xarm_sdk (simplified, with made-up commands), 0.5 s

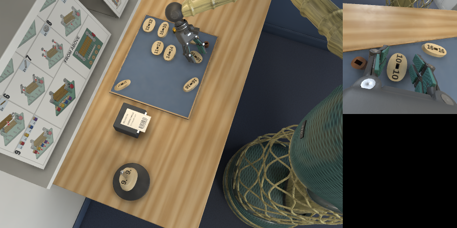R 641 -355 44, -60 36 -71, 50 86 1, 63. Base. Camera 527 401 1369, 10 -31 -95, -95 -30 0
arm.set_servo_cartesian([640.9, -355.3, 43.6, 179.4, -44.6, 150.3])
arm.set_gripper_position(475)
base.move(0.0, 0.0, 0.0)

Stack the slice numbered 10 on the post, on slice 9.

arm.set_servo_cartesian([641.1, -355.3, 39.5, 179.3, -44.5, 150.8])
arm.set_gripper_position(308)
base.move(0.3, 0.0, 0.0)
